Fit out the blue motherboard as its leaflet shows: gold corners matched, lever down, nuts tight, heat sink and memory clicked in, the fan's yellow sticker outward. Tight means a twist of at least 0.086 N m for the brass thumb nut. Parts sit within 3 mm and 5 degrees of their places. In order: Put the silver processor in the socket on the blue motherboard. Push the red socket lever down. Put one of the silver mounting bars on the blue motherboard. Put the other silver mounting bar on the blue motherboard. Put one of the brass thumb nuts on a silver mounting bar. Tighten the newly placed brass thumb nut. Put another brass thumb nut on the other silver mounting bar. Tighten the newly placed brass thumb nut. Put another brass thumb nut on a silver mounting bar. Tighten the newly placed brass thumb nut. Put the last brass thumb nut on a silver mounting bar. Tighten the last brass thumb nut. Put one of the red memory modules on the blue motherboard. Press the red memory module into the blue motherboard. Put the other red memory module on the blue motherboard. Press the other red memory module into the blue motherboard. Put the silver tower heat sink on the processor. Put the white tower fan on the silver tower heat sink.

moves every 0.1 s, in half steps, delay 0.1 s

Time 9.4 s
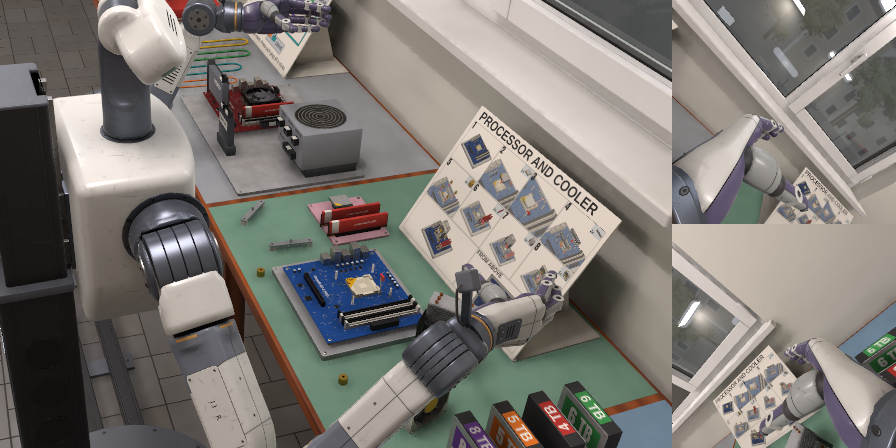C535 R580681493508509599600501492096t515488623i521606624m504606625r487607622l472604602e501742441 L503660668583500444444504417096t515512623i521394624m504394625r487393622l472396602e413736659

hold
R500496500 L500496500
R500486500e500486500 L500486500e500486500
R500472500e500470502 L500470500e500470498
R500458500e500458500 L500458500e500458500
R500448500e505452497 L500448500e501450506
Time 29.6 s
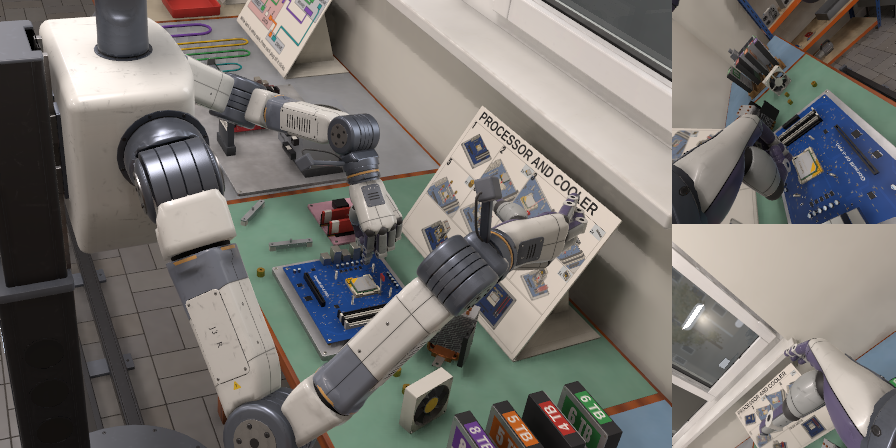C535 R581648493508509599600501492096t515488623i521606624m504606625r487607622l472604602e500709441 L537727563509600499458505591000t522456581i517452624m506457574r490460567l478461560e470696645

L505488495500468482500
L507490496501468480500
L508494494501468480500
L508496494503466480500
L508496494505466479500
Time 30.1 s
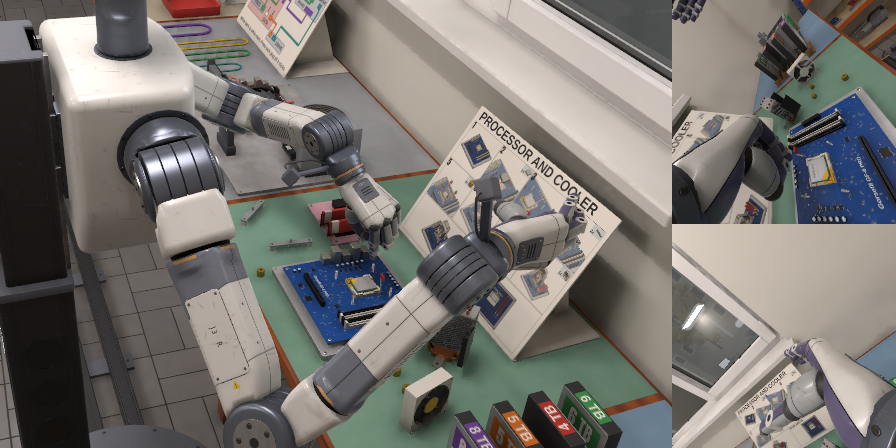C535 R580648493508509599600501492096t515488623i521606624m504606625r487607622l472604602e500710441 L540724562526596505435514575000t521456580i517452624m506457574r490460567l478461560e466702643

L508498492507468479500
L508500492508468481500
L508500492508466481500
L510500492510466482500
L510502492512466482500
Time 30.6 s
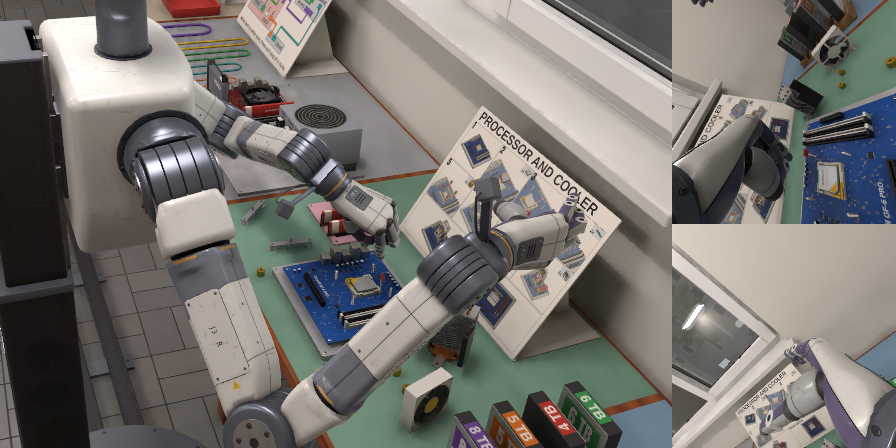C535 R580648493508509599600501492096t515488623i521606624m504606625r487607622l472604602e500709441 L542723561538590520419523554000t521456580i517452624m506457574r490460567l478461560e466711632

L510504492512468482500
L510504492512468482500
L510506492514468485500
L511508490516468485500
L510512492515470487500
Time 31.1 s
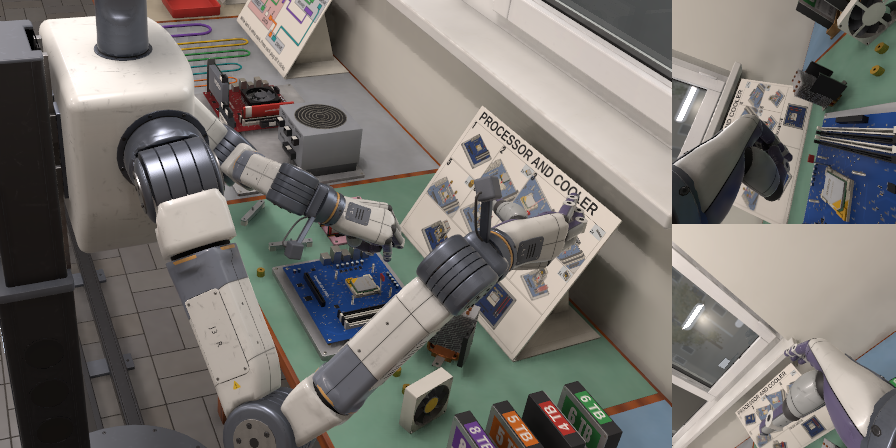C535 R580648494508510599600501492096t515488623i521606624m504606625r487607622l472604602e500709441 L545724560542581542410531531000t521456580i517452624m506457574r490460567l478461560e469716617

L508516494512476491500
L505514495508484494500e510500474
hold
L502500500502498499500
hold
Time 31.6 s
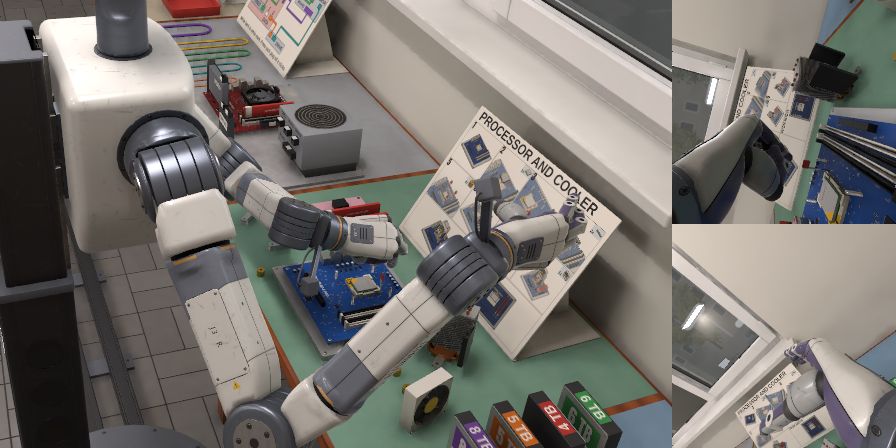C535 R580648493508509599600501492096t515488623i521606624m504606625r487607622l472604602e500709441 L546727559540574554408535519000t521456580i517452624m506457574r490460567l478461560e471717611

hold
hold
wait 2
L502518500500500502500
L502532500
L497534497
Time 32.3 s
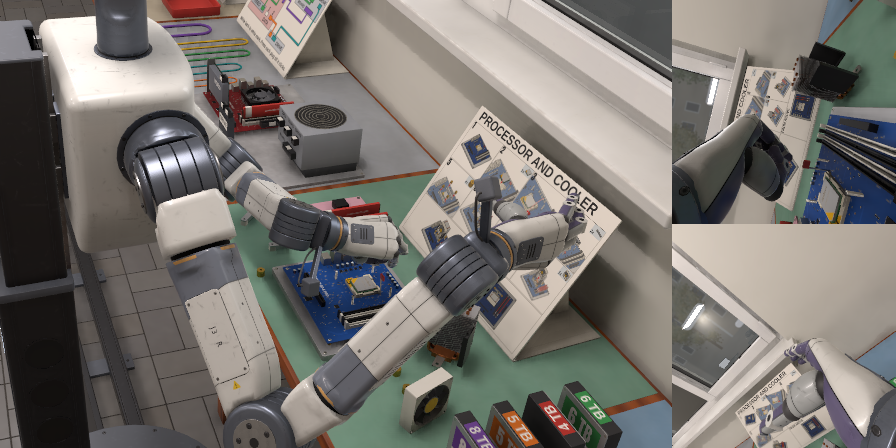C535 R580648493508509599600501492096t515488623i521606624m504606625r487607622l472604602e500710441 L547729559539574554408534519000t521456580i517452624m506457574r490460567l478461560e470717611

L489524495
L479514491
L476506488
L474504488i500502500
L474508488
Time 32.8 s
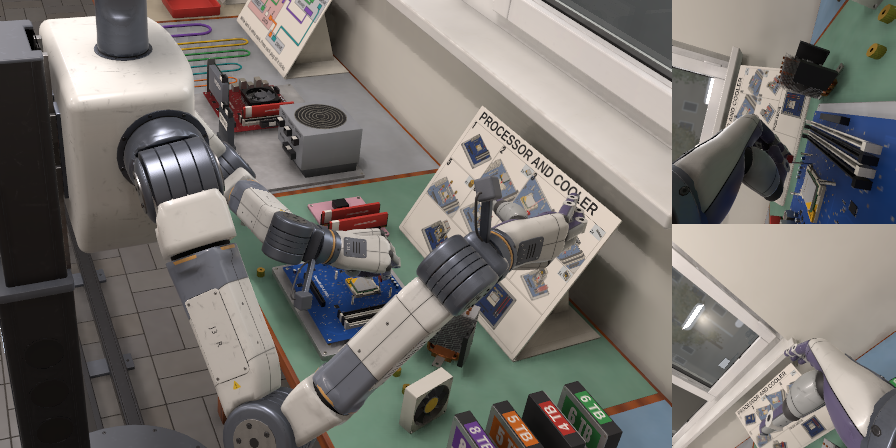C535 R580648493508509599600501492096t515488623i521606624m504606625r487607622l472604602e500709441 L542733557539574554408534519000t521456580i517451625m506457574r490460567l478461560e467720610

L474512490i500502499
L476514490
L478518491e492506500
L481522492
L487524495
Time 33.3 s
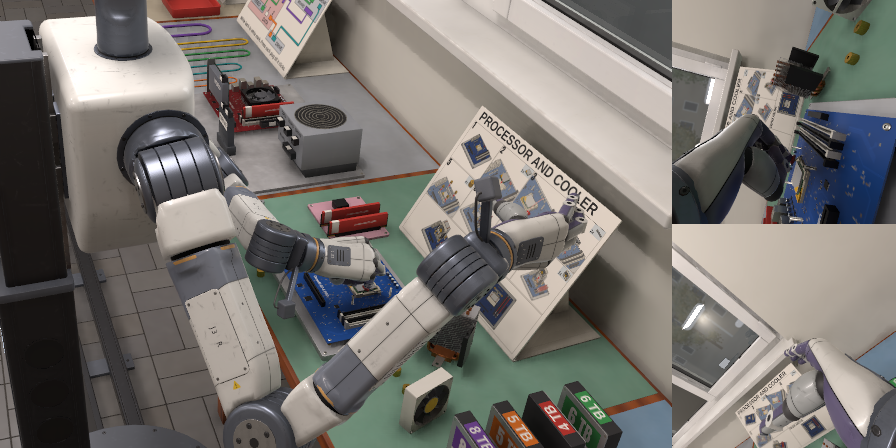C535 R580648493508509599600501492096t515488623i521606624m504606625r487607622l472604602e501710441 L536737554539574554408534519000t521456580i518454624m506457574r490460567l478461560e464722609

L491522496i500498501
L493520496
L495518497
Li500498500
L500504500
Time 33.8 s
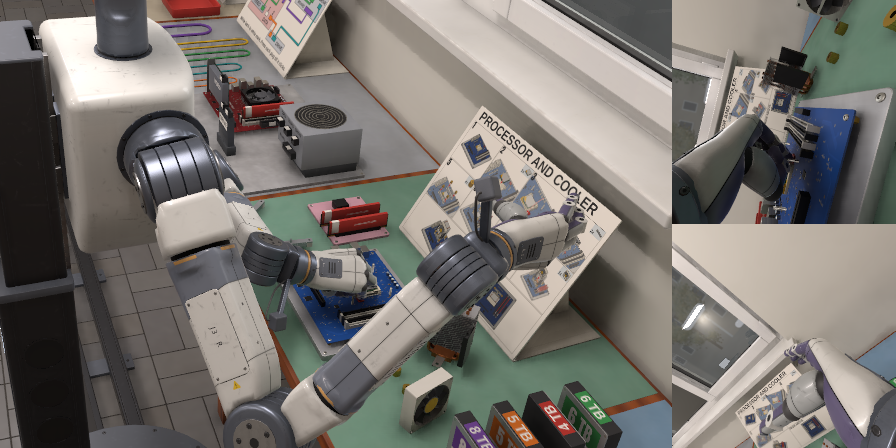C535 R580648493508509599600501492096t515488623i521606624m504606625r487607622l472604602e501710441 L534742553539574554408534519000t521456580i517452625m506457574r490460567l478461560e462723609

hold
Li499498501
L500500500i499499500
L500484500i499498500
L500466500i500501500
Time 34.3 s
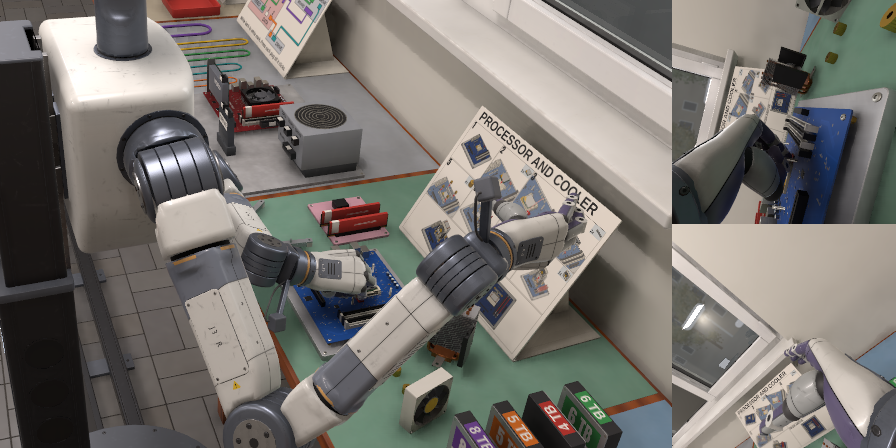C535 R580648493508509599600501492096t515488623i521606624m504606625r487607622l472604602e501710441 L534740553539574554408534519000t521456580i517451624m506457574r490460567l478461560e462723609

L502450500
L502444500e521486499
L500446500e523486499
L502454500
L500476500
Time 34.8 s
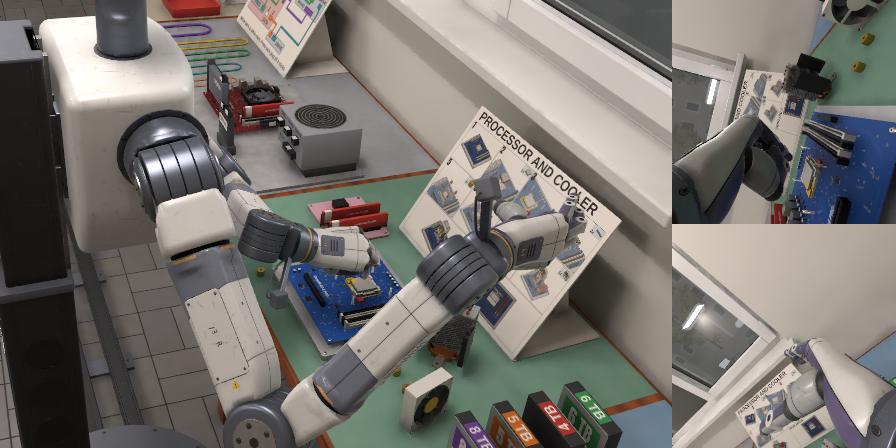C535 R580648493508509599600501492096t515488623i521606624m504606625r487607622l472604602e500710441 L534728553539575554408534519000t521456580i517452625m506457574r490460567l478461560e467720608

hold
L500498500
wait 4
Lt500499502i500497501
Lt499502518i498483504
Lt496519538i497463503
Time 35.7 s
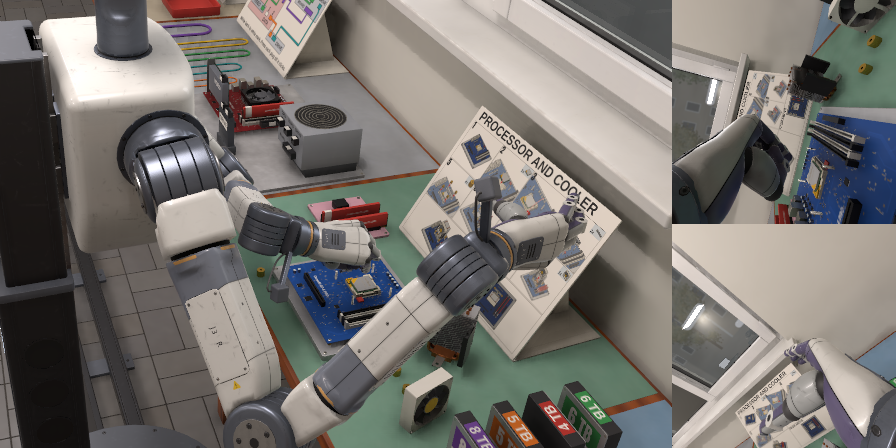C535 R580648493508509599600501492096t515488623i521606624m504606625r487607622l472604602e501710441 L535727553539574554408534519000t521455585i517447626m506457574r490460567l478461560e467720608

Lt495542540i498455500l501500500
Lt496552524i500459495
Lt498537507
Lt499518499
Lt499507498
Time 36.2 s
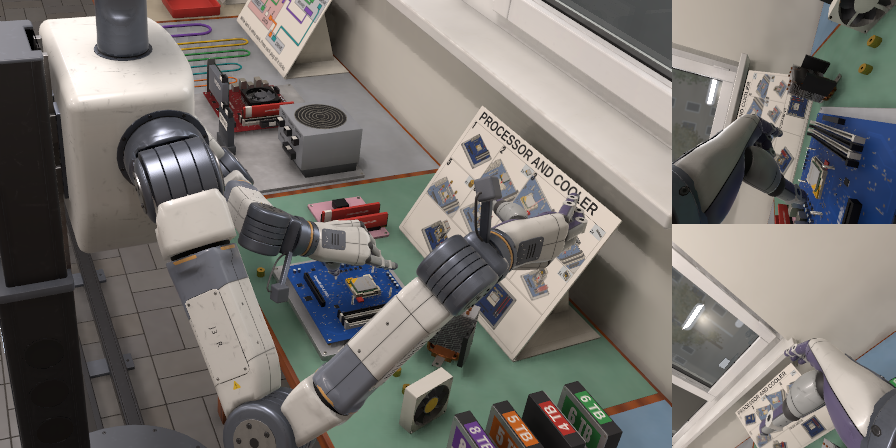C535 R580648493508509599600501492096t515488623i521606624m504606625r487607622l472604602e500710441 L535727553539574554408534519066t515509624i515399625m506457574r490460566l478461560e467720608

hold
hold
hold
hold
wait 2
L487494520501494504500
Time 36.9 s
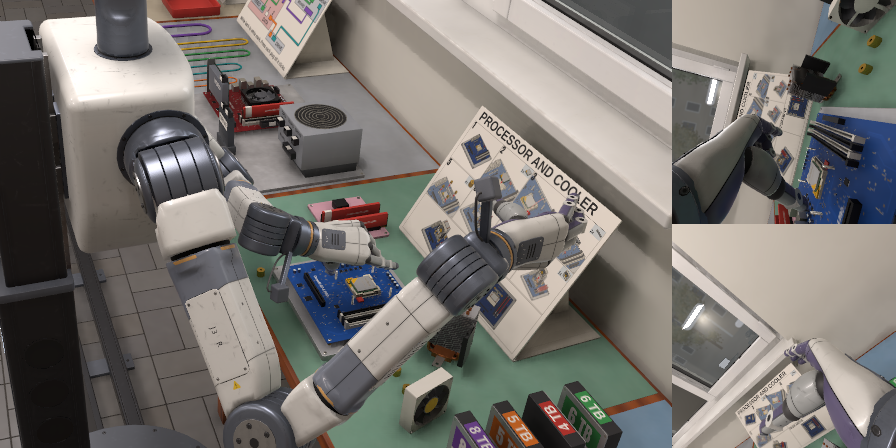C535 R580648493508509599600501492096t515488623i521606624m504606625r487607622l472604602e500710441 L535727553539574554408534519070t515513623i515399625m506457574r490460566l478461560e467720608

L472490543502486509500
L456494564505478514500e473514510
L447504578506472518500e445532499
L443512585506470520500e421544486
L441516587507468522500e410544479
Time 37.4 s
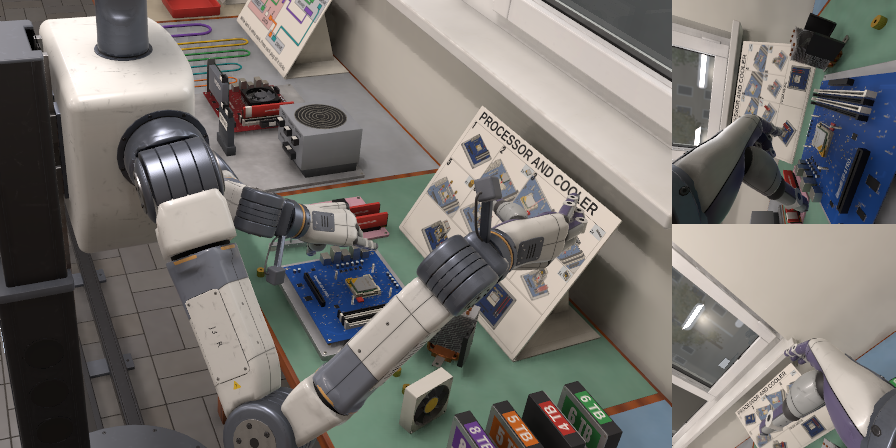C535 R580648493508509599600501492096t515488623i521606624m504606625r487607622l472604602e501710441 L521727573515576563402520499070t515513623i515399625m506457574r490460566l478461560e456726609

L441522587507468522500e407538474
L443528585506470520500e406532472
L445536586504470519500e405526467
L448540580504472519500e408520462
L459546562503478515500e423512468
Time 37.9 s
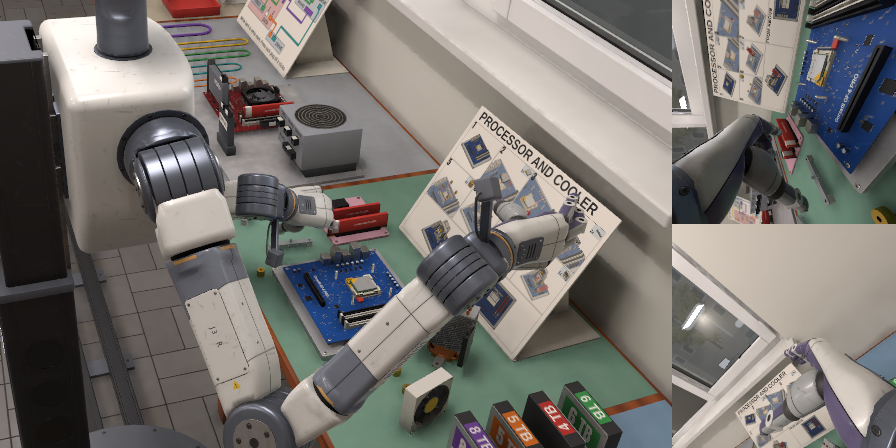C535 R580648493508509599600501492096t515488623i521606624m504606625r487607622l472604602e500709441 L507734593486575565403503475070t515513623i515399625m506457574r490460566l478461560e431734601

L473544537502486509500e450506486
L487530520
hold
L500502500
hold
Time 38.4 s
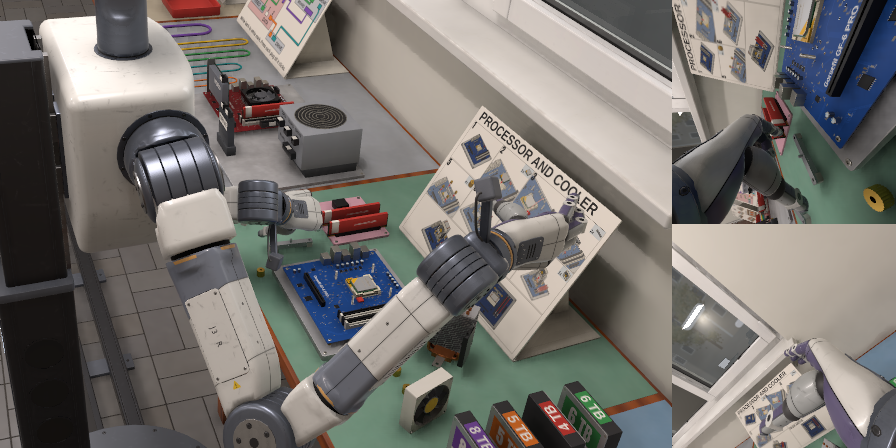C535 R580648493508509599600501492096t515488623i521606624m504606625r487607622l472604602e500709441 L503740598479573565405500470070t515513623i515399625m506457574r490460566l478461560e425734600

hold
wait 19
L500516500
L498532500
L498538500
L500530500
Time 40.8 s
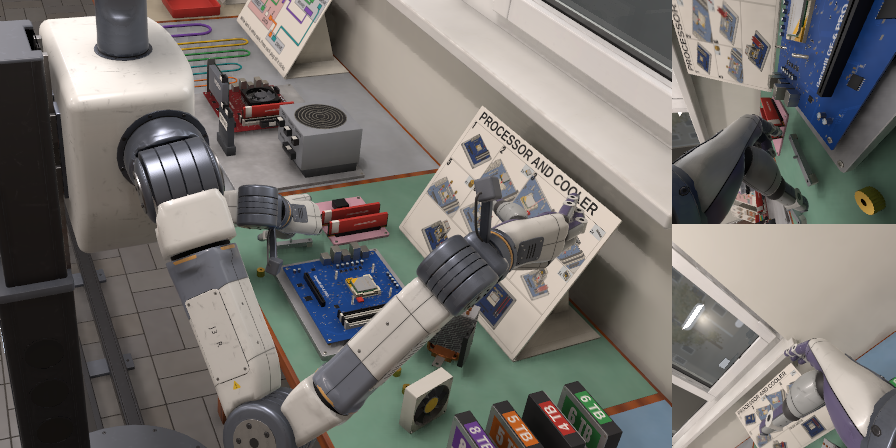C535 R580648493508509599600501492096t515488623i521606624m504606625r487607622l472604602e500709441 L503745598479573565405500470070t515513623i515399625m506457574r490460566l478461560e423734600

L500518500
hold
hold
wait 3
Lt500490502i499504500
hold
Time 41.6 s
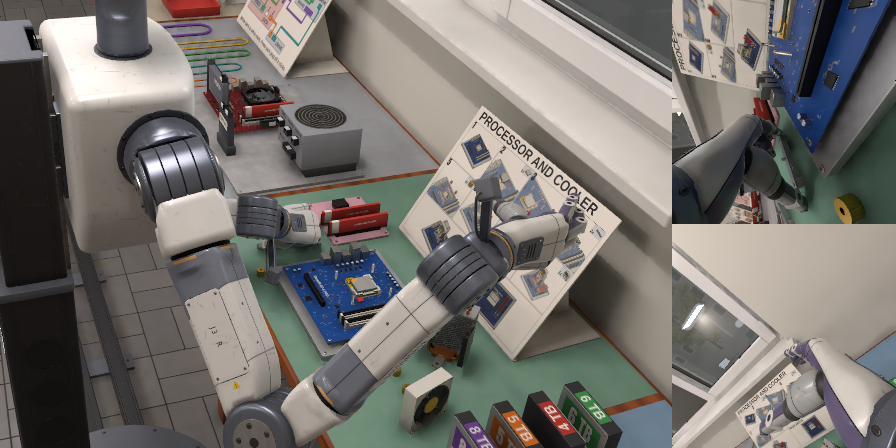C535 R580648493508509599600501492096t515488623i521606624m504606625r487607622l472604602e500709441 L503748598479573565405500470070t515512623i515399625m506457574r490460566l478461560e422734600

Lt500491501i500502500
Lt500497501i500496499
Lt500493502i500501501m500500498r500500498l501499499
Lt500489502i500507501m501500497r500500497l501500497
Lt500489502i500510502m501500497l501500497
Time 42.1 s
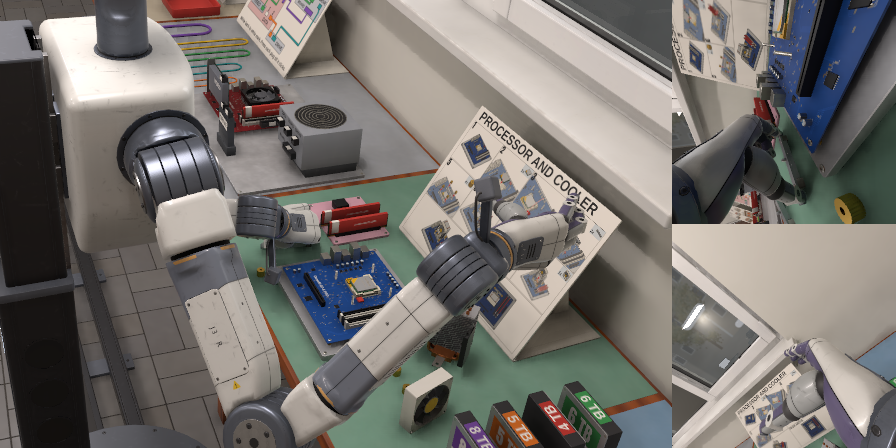C535 R580648493508509599600501492096t515488623i521606624m504606625r487607622l472604602e500709441 L503748598479573565405500470059t515504625i515403626m506457573r490460565l479461559e422734600

Lt501490501i501510502m500500497r500500497l501500497
Lm500500497r500500497l501499497
Li501511502m500500497
Lt500491501m500500497r500500497l500500498
L500498500501500502500m500500497l500500498
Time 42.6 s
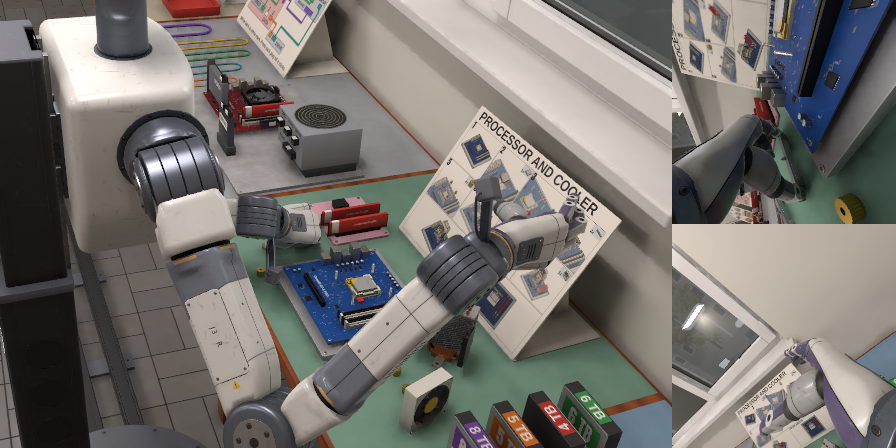C535 R580648493508509599600501492096t515488623i521606624m504606625r487607622l472604602e500709441 L503747598479573565405500470058t515503625i515404627m506456567r490460560l479460554e422734600

L500488500m500500497r500499497l500500498
L500476500
L500466500t500490501m500500497r500499498l500499498
L500464500
L500476500
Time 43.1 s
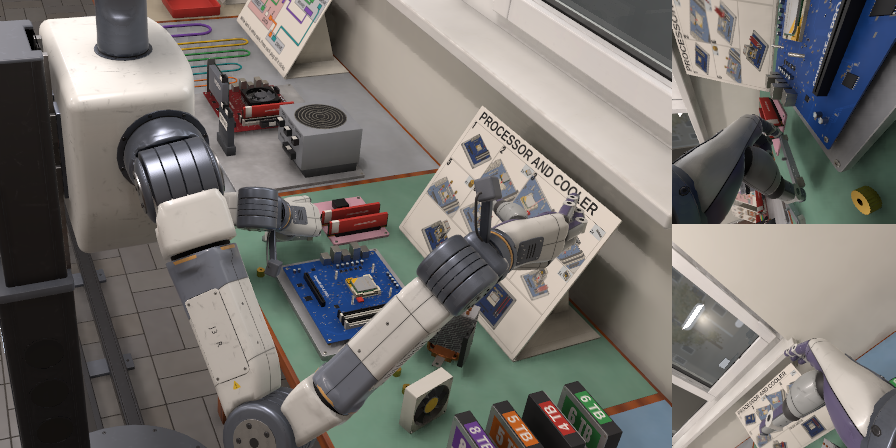C535 R580648493508509599600501492096t515488623i521606624m504606625r487607622l472604602e500709441 L502741598479573565405499470058t515503625i515404627m506456564r490459557l478460551e424734599

Lm500499499r500499499l500499499
L500498500500500500500
hold
Lm500499500r499499499
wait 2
L508482494500508500500
L515464487500516500500
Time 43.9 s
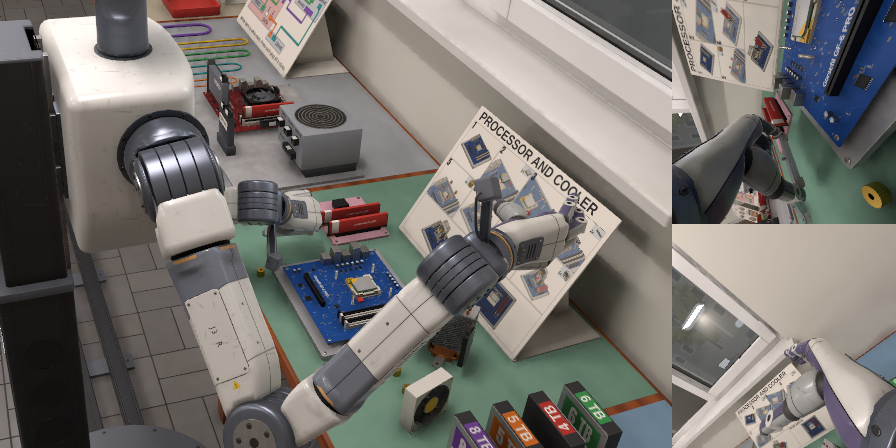C535 R580648493508509599600501492096t515488623i521606624m504606625r487607622l472604602e500709441 L503740598479573565405499470058t515503625i515404627m506455563r489458556l478458550e425734599

L523458481500526500500
L528466476500532500500e525498518
L533474473500536498500
L535480471499538498500
L534484471498538500500
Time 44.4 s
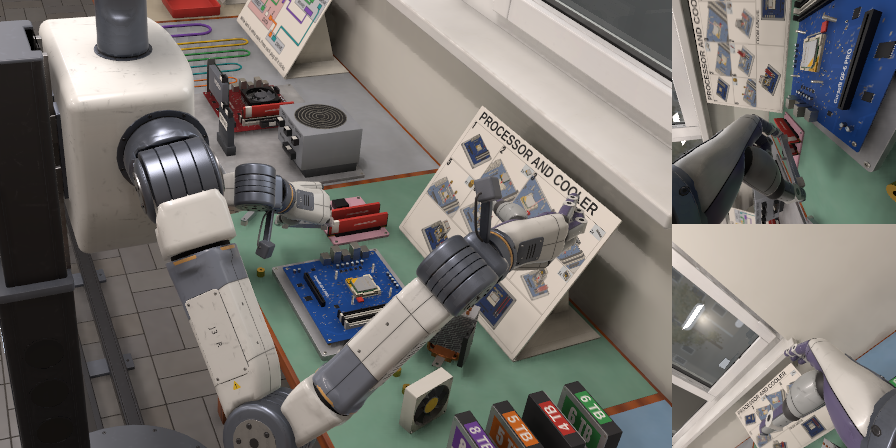C535 R580648494508509599600501492096t515488623i521606624m504606625r487607622l472604602e501710441 L511730591500573568400500500058t515503625i515404627m506455563r489458556l478458550e431734602

L533486473500538500500
L535488473500538498500
L535492475499538498500
L533494473498538500500
L533494475498538500500
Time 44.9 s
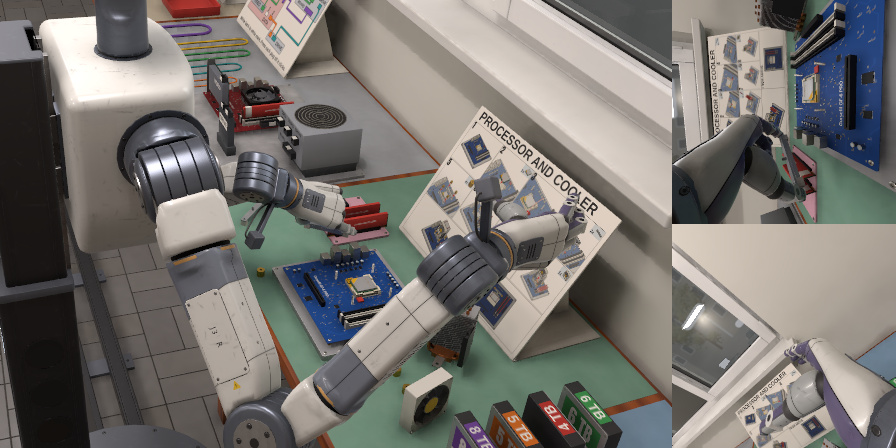C535 R580648493508509599600501492096t515488623i521606624m504606625r487607622l472604602e501710441 L521728584524573564406501534058t515503625i515404627m506455563r489458556l478458550e435732608

L535494475498538500500
L535496475498538500500
L535498475498538500500
L535500475500538498500
L535502475499538498500
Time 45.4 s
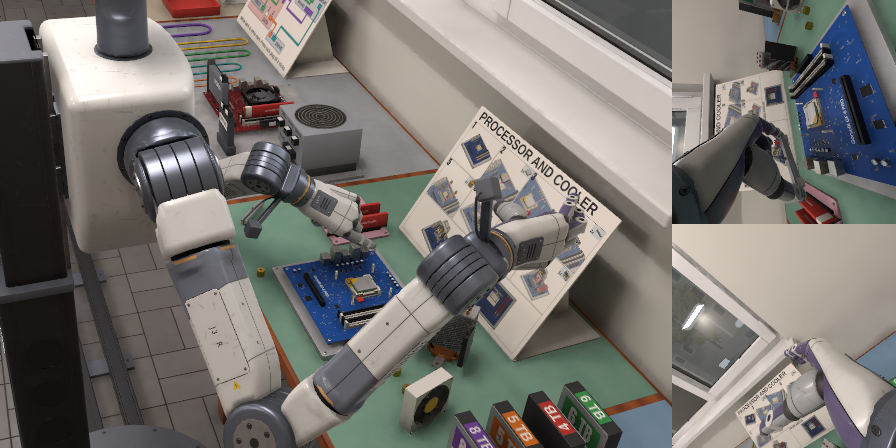C535 R580648493508509599600501492096t515488623i521606624m504606625r487607622l472604602e501710441 L530727577542573553421501561058t515503625i515404627m506455563r489458556l478458550e440730616

L535504475498538500500
L537506476498538500500
L537508476500538500500
L534516477500536500500
L532522479498534500500
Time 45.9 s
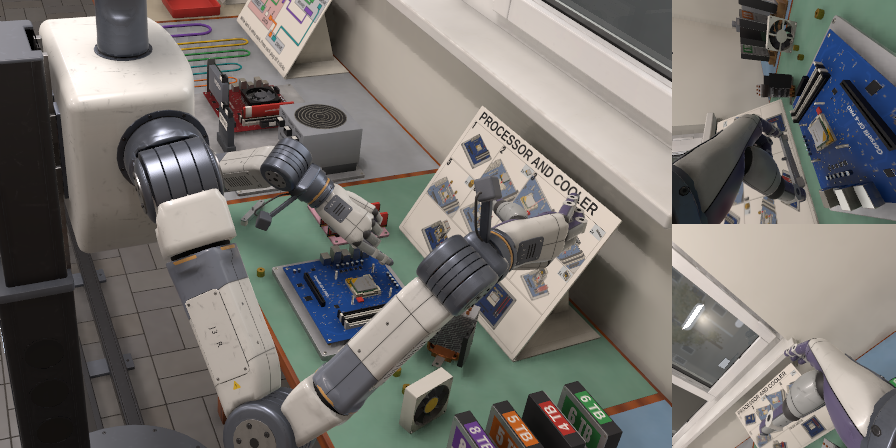C535 R580648493508509599600501492096t515488623i521606624m504606625r487607622l472604602e501710441 L540728570558573536446501584058t515503625i515404627m506455563r489458556l478458550e447724625

L522528485498524500500
L512530493498514500500
L505522497
hold
Lt501491501i499510501r500499500
